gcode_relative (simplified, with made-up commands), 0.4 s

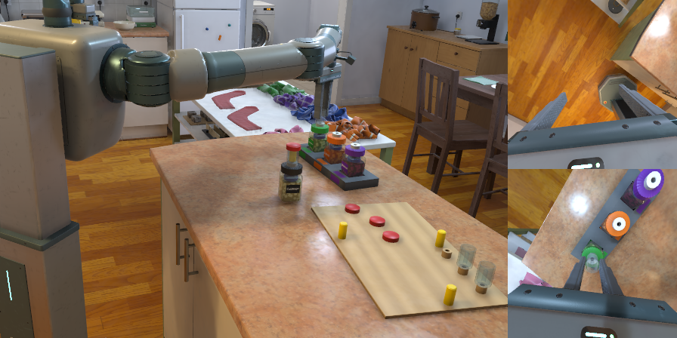R 761 -446 155, 0 0 -100, -97 26 0, 33. L 456 313 305, 0 0 -100, 0 -100 0, 128. Base. Camera -928 -935 668, 85 36 -39, 41 -91 5

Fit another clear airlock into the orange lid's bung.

T1 G91 G1 X0.9 Y-0.8 Z6.1 A-0.1 B0.3 C0.0 S46.0
T2 G91 G1 X0.7 Y-0.7 Z-0.1
